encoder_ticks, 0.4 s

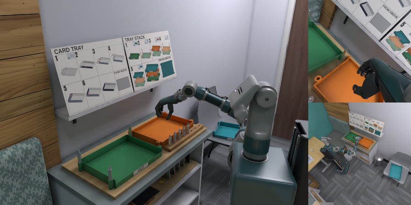R joints 116 100 -96 99 82 -64 8, 463 -542 960, 18 -3 -98, 97 -16 18, 34, tips 15 22 124, 21 71 125, 4 71 125, -13 72 121, -27 74 110. Torso joints 541. Base. Camera 161 766 1566, 24 -90 -36, -97 -26 0
3371,3187,961,3174,2978,1322,2144,34,15,22,124,21,71,125,4,71,125,-13,72,121,-27,74,110,541,0,0,2048

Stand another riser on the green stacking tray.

3394,3345,993,3208,3014,1288,2023,34,15,23,124,21,70,125,4,72,125,-13,72,121,-27,74,110,542,0,0,2048
